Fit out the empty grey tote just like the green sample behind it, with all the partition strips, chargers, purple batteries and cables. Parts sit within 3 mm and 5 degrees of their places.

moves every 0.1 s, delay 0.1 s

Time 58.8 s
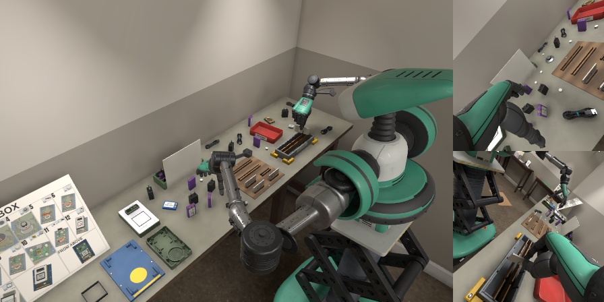C538 R594713569494599490433488427000t515541624i516554625m506545563r490543556l478542551e678649549 L490706462500600499546499411096t515512623i521394624m504394625r487393622l472396602e520657358

R513510514500521501500
R508514507500512501500e511502497
R503516501
R500509499
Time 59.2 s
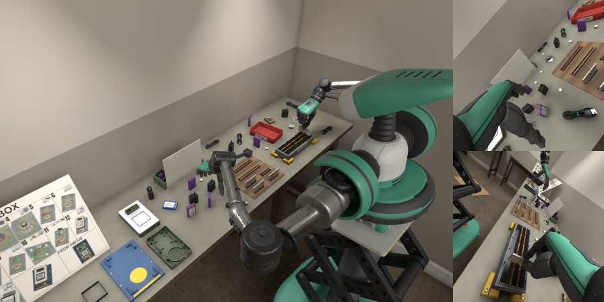C538 R597718572491599491419488442000t515541624i516554625m506545563r490543556l478542551e684651547 L490706462500600499546499411096t515512623i521394624m504394625r487393622l472396602e520657358

hold
hold
R501500499
hold
R499501500501498500500
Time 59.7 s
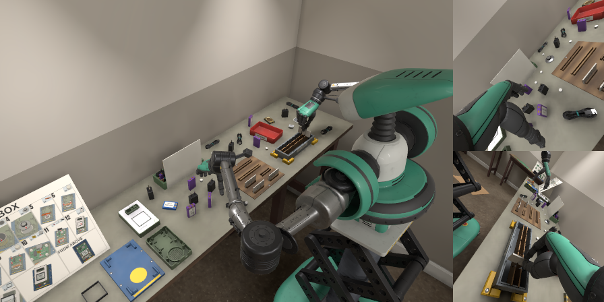C538 R597719572491599491419488442000t515541624i516554625m506545563r490543556l478542551e684651547 L490706462500600499546499411096t515512623i521394624m504394625r487393622l472396602e520657358

R498502501502497500500
R499503500
R501504500
hold
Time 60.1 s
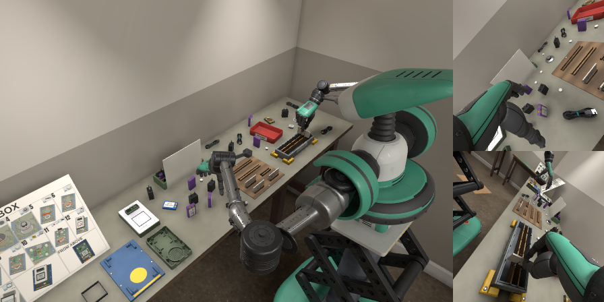C538 R597721573491599493421489440000t515541624i516554625m506545563r490543556l478542551e683651548 L489706462500600499546499411096t515512623i521394624m504394625r487393622l472396602e520657358

hold
hold
R500501499
R500503499500499499500
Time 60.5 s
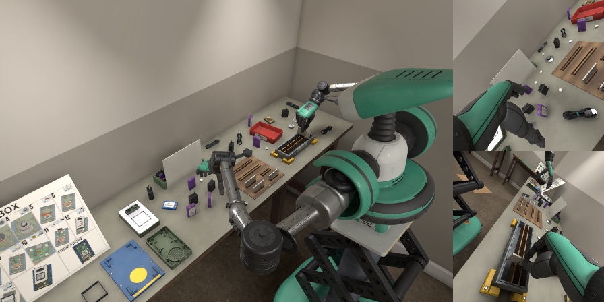C538 R597721573491599493421489440000t515541624i516554625m506545563r490543556l478542551e682651548 L490706462500600499546499411096t515512623i521394624m504394625r487393622l472396602e520657358

R500504499
R501504499
R501503499t504511497
R501503499
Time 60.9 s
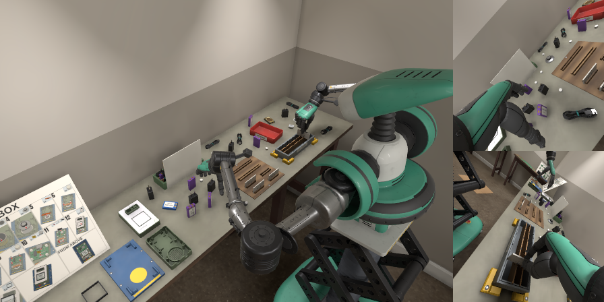C538 R597723573492599493421489439000t515541624i516554625m506545563r490543556l478542551e681652548 L489706462500600499546499411096t515512623i521394624m504394625r487393622l472396602e520657358

R500503499
R500504500
R501505500
R501506499
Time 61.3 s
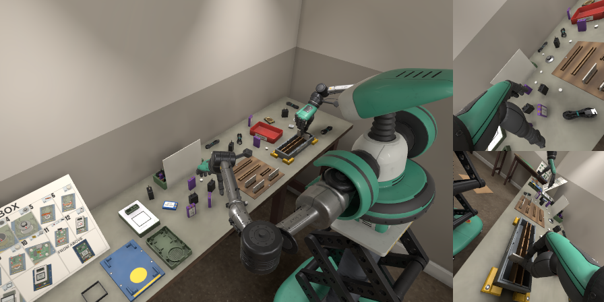C538 R597725573492599493421489439000t515541624i516554625m506545563r490543556l478542551e681652548 L489706462500600499546499411096t515512623i521394624m504394625r487393622l472396602e520657358

R501505499
R500505500
R500505500
R501505499
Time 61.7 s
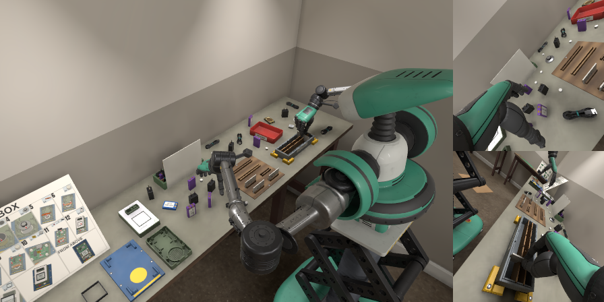C538 R597728573492599493421489439000t515541624i516554625m506545563r490543556l478542551e680653549 L490706462500600499546499411096t515512623i521394624m504394625r487393622l472396602e520657358

R501505499
R501505499
R500505499
R500505499
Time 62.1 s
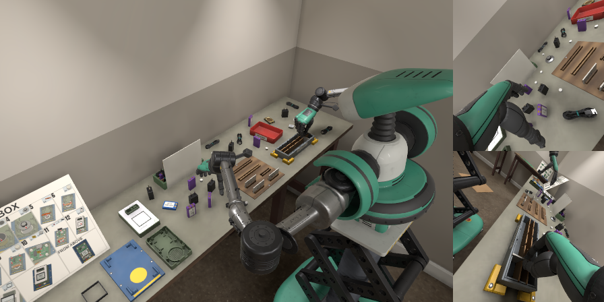C538 R597730573492599493421489439000t515541624i516554625m506545563r490543556l478542551e680654549 L490706462500600499546499411096t515512623i521394624m504394625r487393622l472396602e520657358

R501504500
R501502500
hold
hold
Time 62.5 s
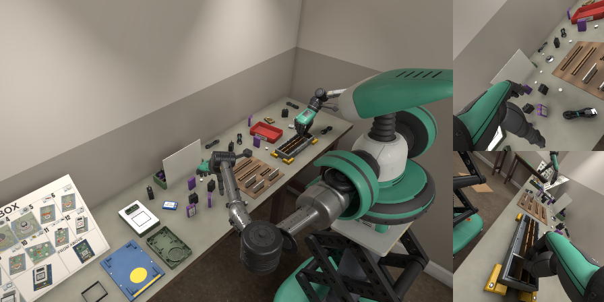C538 R597731573492599493421489439000t515541624i516554625m506545563r490543556l478542551e679655549 L490706462500600499546499411096t515512623i521394624m504394625r487393622l472396602e520657358

R501500500
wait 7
Rt503510496i502489496
Rt501505498i501494498
Rt500499500i500500499
Ri500501500
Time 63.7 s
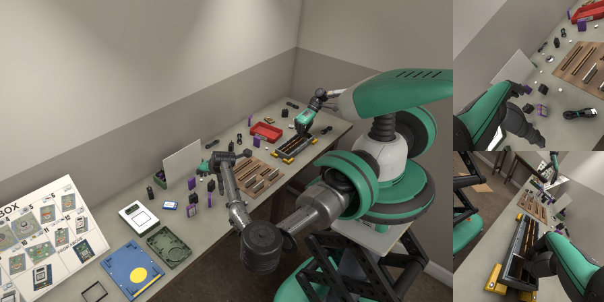C538 R597731573492599493421489439000t515541624i516554625m506545563r490543556l478542551e679654549 L490706462500600499546499411096t515512623i521394624m504394625r487393622l472396602e520657358

Rt501498500i500502500
R500499499t501498500i500502500
Rt500496500i499503500
Rt500495500i499504500
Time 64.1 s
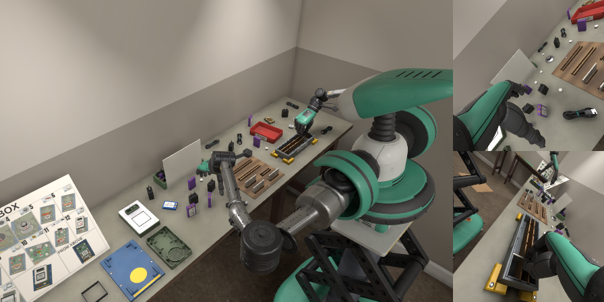C538 R597731573492599493421489439000t515539624i516556625m506545563r490543556l478542551e679655549 L489706462500600499546499411096t515512623i521394624m504394625r487393622l472396602e520657358

Rt500495500i499502500
hold
Ri500501500
R500493499t501498500
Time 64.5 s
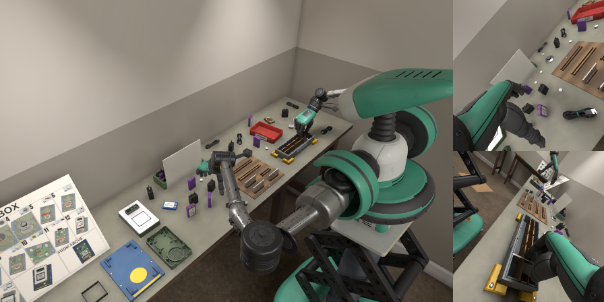C538 R597731573492599493421489439002t514534624i516558625m506545563r490543556l478542551e679654549 L490706462500600499546499411096t515512623i521394624m504394625r487393622l472396602e520657358

R499482497
R492478485500493500500t501500500
R482481470500484500500m500500502r500499502l500499501
R472487458501475499500r500498503l501498503
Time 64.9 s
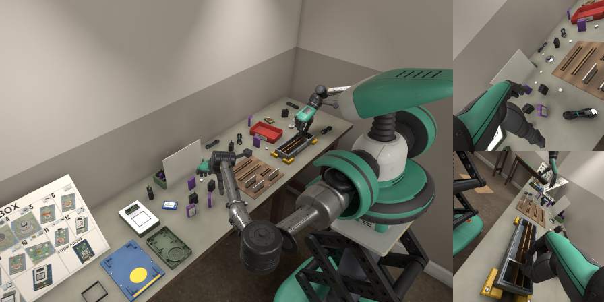C538 R595725570492599492424489436004t515533624i516559625m506545563r490543556l478542551e680653549 L490706462500600499546499411096t515512623i521394624m504394625r487393622l472396602e520657358

R468492451502467499500i500501500m500499507r500498507l501498506
R467495449502461499500m500499504r500500505l500500504e446492505
R469495451502459499500m500500503r500499503l500499503
R470494453503459500500m500499504r500500502l500500502
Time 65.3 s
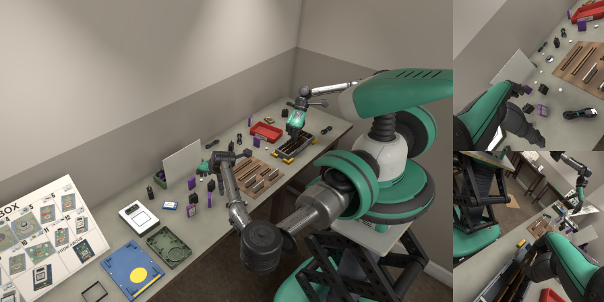C538 R582722551497600493461492408003t515534624i516560625m507544569r490541562l479540556e663650551 L489706462500600499546499411096t515512623i521394624m504394625r487393622l472396602e520657358

R470495453503459500500r500500502
R470495453502459500500r500500502l500500502
R469495452502460501500m500500502r500500502
R470495452502463501500t500500501m500501502
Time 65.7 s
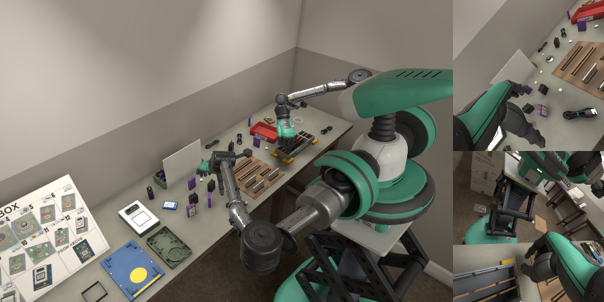C538 R568719531501600496522496402003t515534624i516560625m507543572r490541564l478539558e637648548 L490706462500600499546499411096t515512623i521394624m504394625r487393622l472396602e520657358

R472495455502468501500r500499501l501500501e450497471
R476496461501476502500r500499501
R480500467501483502500
R486506477501489501500
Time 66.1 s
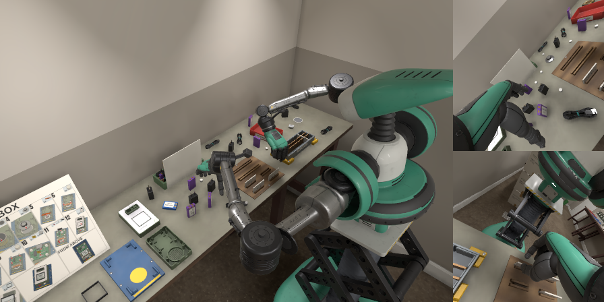C538 R556718512500600499564499423004t515533625i516560625m507543574r490540566l479539560e615648537 L489706462500600499546499411096t515512623i521394624m504394625r487393622l472396602e520657358

R493512488
R498511496500499500500
hold
hold
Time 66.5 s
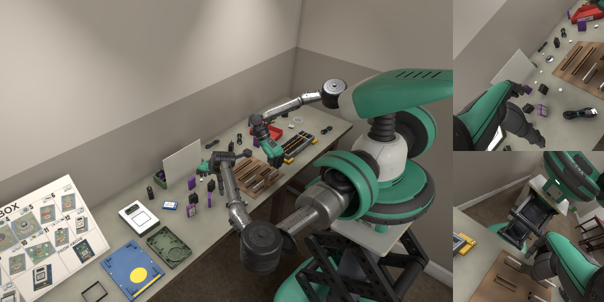C538 R551722505500600500572500430003t515534625i516560625m507543574r490540566l479539560e609651531 L489706462500600499546499411096t515512623i521394624m504394625r487393622l472396602e520657358

hold
R500500499
R500504499
R501508499
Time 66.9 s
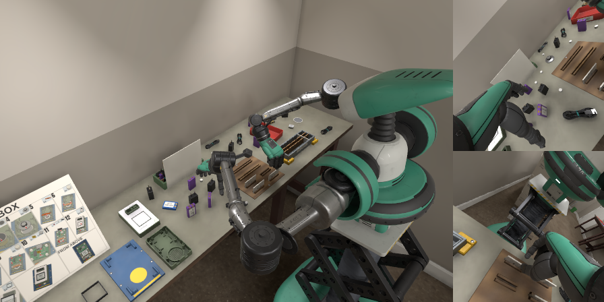C538 R551722505500600500572500430003t515534625i516560625m507543574r490540566l479539560e608651531 L489706462500600499546499411096t515512623i521394624m504394625r487393622l472396602e520657358

R501511499500500501500
R501512499
R501511499
R500510499
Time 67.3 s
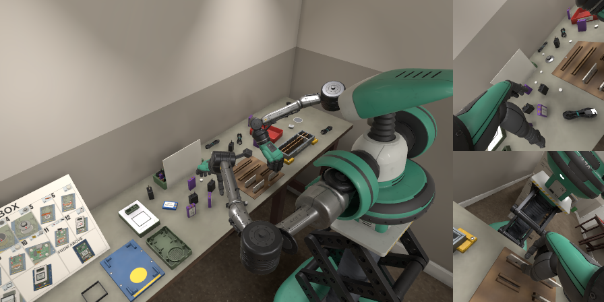C538 R551727505499600500572500430003t515534625i516560625m507543574r490540566l479539560e608653531 L489706462500600499546499411096t515512623i521394624m504394625r487393622l472396602e520657358

R500508500
R501506500
hold
hold
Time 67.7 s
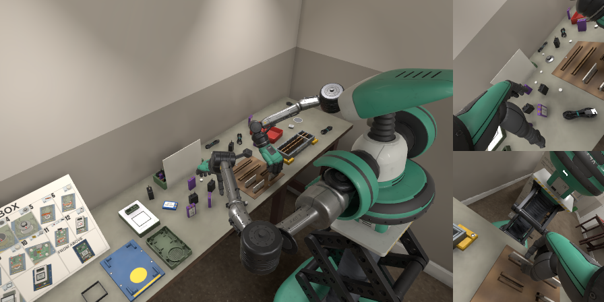C538 R551730505499600500572500430003t515534625i516560625m507543574r490540566l479539560e608655531 L489706462500600499546499411096t515512623i521394624m504394625r487393622l472396602e520657358

hold
Rt500506500i500497501
hold
Rt499506499i500495500
Rt500506499i501493499
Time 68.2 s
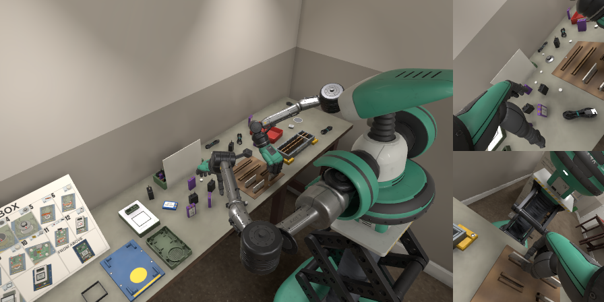C538 R551730505499600500572500430000t515539625i516557626m507543574r490540566l479539560e608655531 L489706462500600499546499411096t515512623i521394624m504394625r487393622l472396602e520657358

R500497499i501493500
R500492499t500501499i500497499
R501488499t501506497i501493497m500500498r500500498l500500499
R501485500t501511495i502489495m500500497r500500497l500500497
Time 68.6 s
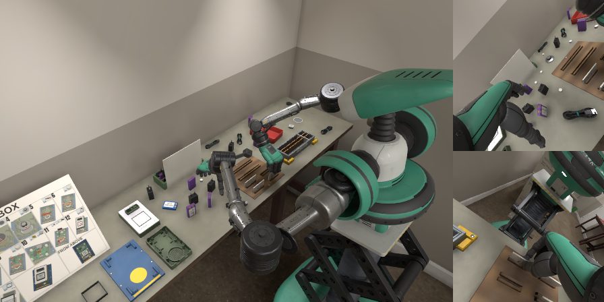C538 R551728505499600500572500430000t515539624i516555626m507544574r490540566l479539560e608655531 L489706462500600499546499411096t515512623i521394624m504394625r487393622l472396602e520657358

R501484500t501513495i502489495
R501485499m500500497r500500497l501500497
R501488499m500500497r500500497l501501498
R500490499t502511496i502489496m500500497l501501498
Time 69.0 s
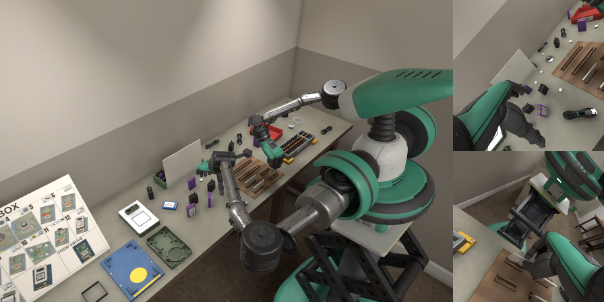C538 R551721505499600500572500430000t515541623i516554625m507544570r490540562l479540556e609651532 L489706462500600499546499411096t515512623i521394624m504394625r487393622l472396602e520657358

R500493500m500500497r500500497l500500498
hold
Rm500500497r500501497l500500498
R501500499
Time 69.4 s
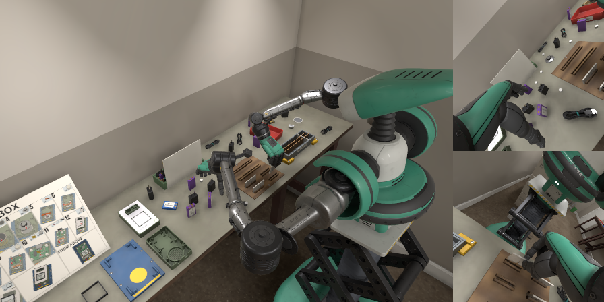C538 R551720505499600500572500430000t515541623i517554625m507544567r490540559l479540554e609650532 L489706462500600499546499411096t515512623i521394624m504394625r487393622l472396602e520657358

Rm500500497r500501498l500501498
R503496502500501500500
R506489508500504500500m500501498r499501498
R512486518499510500500
R520491530499519499500m500501499l500501499e531493523
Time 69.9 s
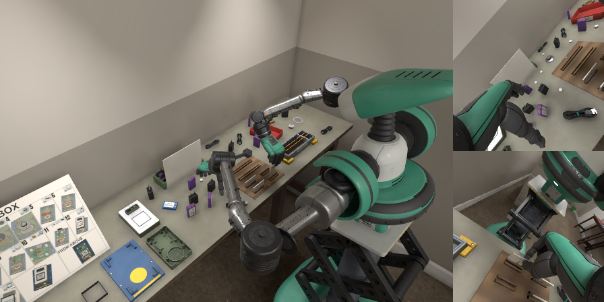C538 R553717508499600500569500427000t515541623i517554625m507544564r490541557l478541552e614648535 L489706462500600499546499411096t515512623i521394624m504394625r487393622l472396602e520657358

R525496539498527499500e541494527
R528497542498534499500r500502499
R528497542497538498500
R527497540497539499500
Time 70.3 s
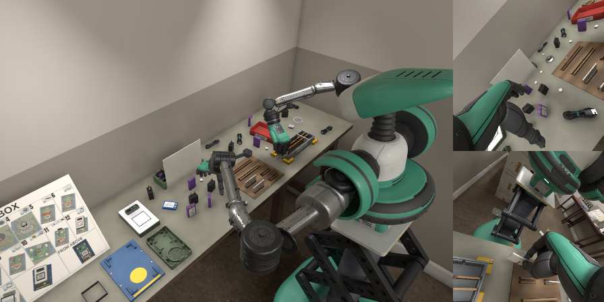C538 R563715525500600497531497405000t515541623i517554625m507545563r490543556l478542551e634646547 L489706462500600499546499411096t515512623i521394624m504394625r487393622l472396602e520657358

R526497539497539499500
R525497538497538500500
R525497539497538501500
R527497540498538501500
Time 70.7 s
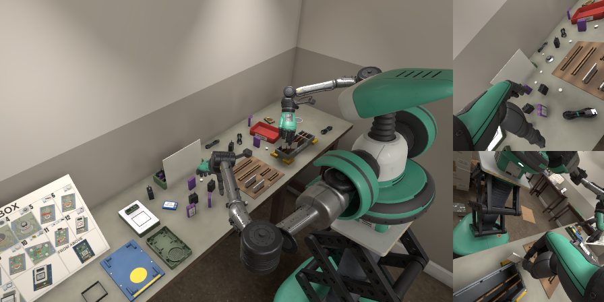C538 R573714540498600493481493402000t515541623i517554625m507545563r490543555l478542551e653647551 L489706462500600499546499411096t515512623i521394624m504394625r487393622l472396602e520657358

R527497540498535501500
R525497538498530501500e541500494
R522502533499523501500
R517508526500516501500
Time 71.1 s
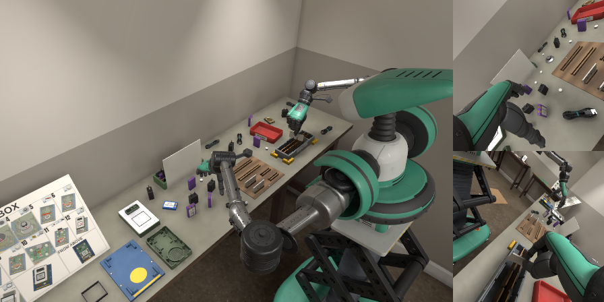C538 R584713557493599492435489425000t515541623i517554625m507545563r490543555l478542551e675648550 L490706462500600499546499411096t515512623i521394624m504394625r487393622l472396602e520657358

R511513517500509500500
R504515507
R500512500
hold
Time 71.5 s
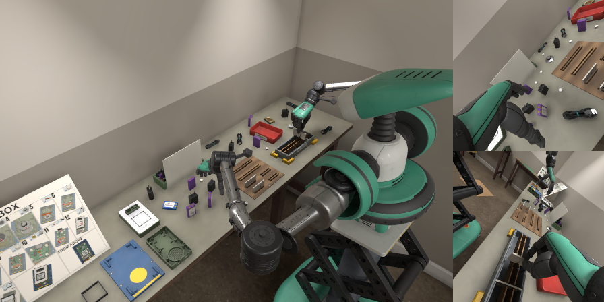C538 R589718565491599492424488436000t515541623i517554625m507545563r490543555l478542551e680650548 L490706462500600499546499411096t515512623i521394624m504394625r487393622l472396602e520657358

hold
R501499499
hold
R501500500
R500501500501501500500
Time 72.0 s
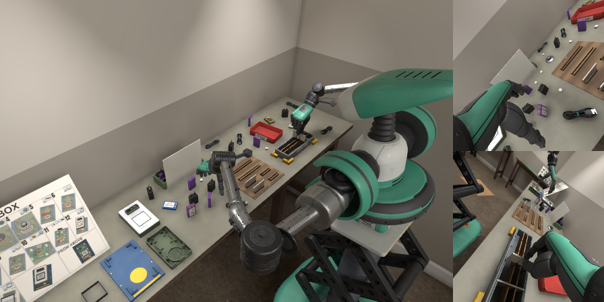C538 R589720565491599493424488436000t515541623i517554625m507545563r490543555l478542551e680650549 L490706462500600499546499411096t515512623i521394624m504394625r487393622l472396602e520657358

R500502500
R501503500
R501504500
R501504499
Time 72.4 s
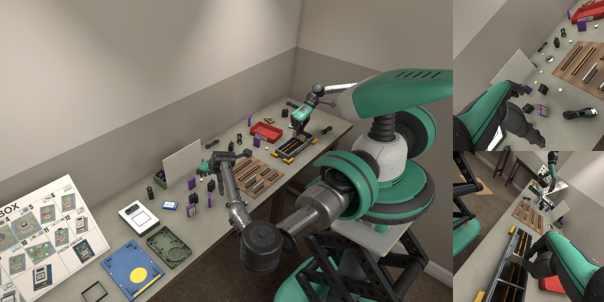C538 R589721565491599493423489437000t515541623i517554625m507545563r490543555l478542551e680651549 L490706462500600499546499411096t515512623i521394624m504394625r487393622l472396602e520657358

R501503499
R501503499
R500503500
R500503500t503511496
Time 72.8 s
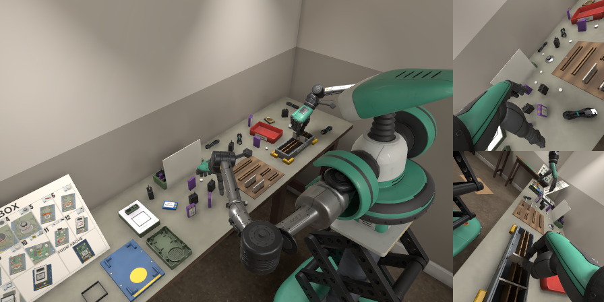C538 R589722565491599493423489437000t515541623i517554625m507545563r490543555l478542551e679651549 L489706462500600499546499411096t515512623i521394624m504394625r487393622l472396602e520657358

R500503500
R501504499
R501505499
R501506499
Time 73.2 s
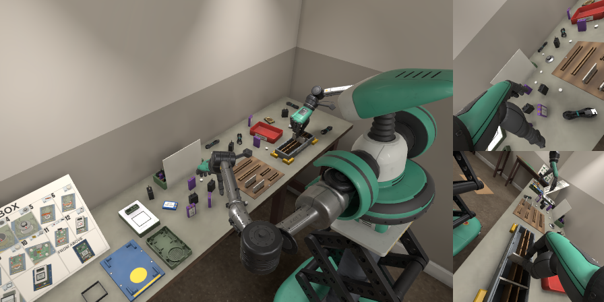C538 R589724565491599493423489437000t516541623i517554625m507545563r490543555l478542551e679652549 L489706462500600499546499411096t515512623i521394624m504394625r487393622l472396602e520657358

R501506500
R501505500
R500505499
R500505499
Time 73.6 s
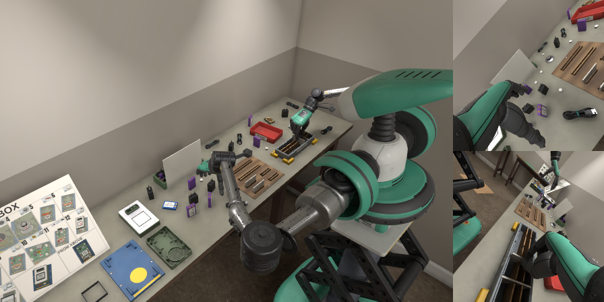C538 R589727565491599493423489437000t516541623i517554625m507545563r490543555l478542551e678653549 L489706462500600499546499411096t515512623i521394624m504394625r487393622l472396602e520657358

R501505499
R501505500
R501505500
R500505499
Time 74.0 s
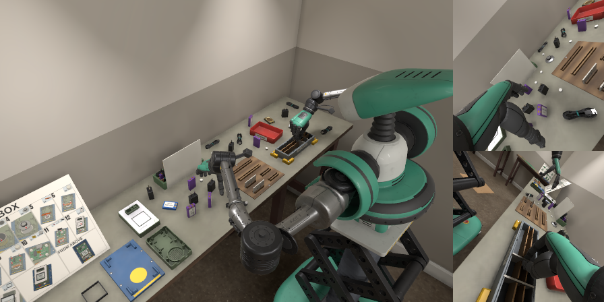C538 R589729565491599493423489437000t516541623i517554625m507545563r490543555l478542551e678654549 L489706462500600499546499411096t515512623i521394624m504394625r487393622l472396602e520657358

R500504499
hold
hold
Lm500501500
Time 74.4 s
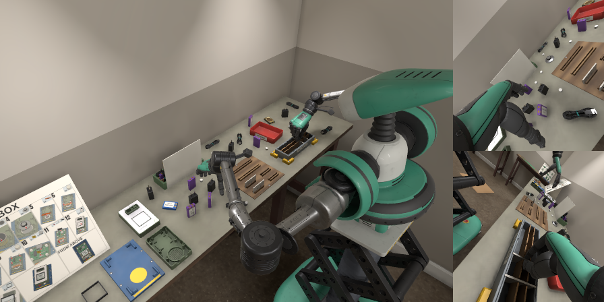C538 R589731565491599493423489437000t516541623i517554625m507545563r490543555l478542551e677654550 L490706462500600499546499411096t515512623i521394624m504394625r487393622l472396602e520657358

Li498500500m500515500r500508501l500501501
Li496500500m500547485r500538496l502520507
Li495500500m501556465r502563471l505552499
Lm502543453r502555450l507563472
Li498500500m502519463r502529451l505543452
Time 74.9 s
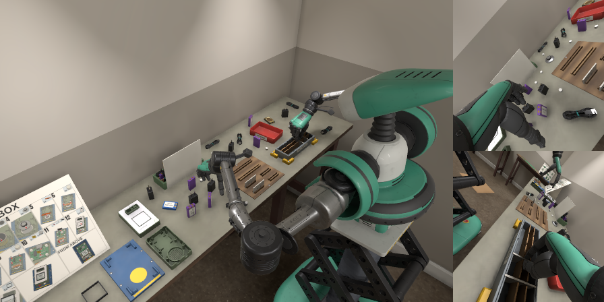C538 R589731565491599493423489437000t516541623i517554625m507545563r490543555l478542551e677654550 L490706462500600499546499411081t515512623i517394624m504438612r487432617l474418609e520657358

Lr501506472
Ll500500481
Lr501499497
Rt501506498i501495498 Lt500495501i500505501r500499498l501500498
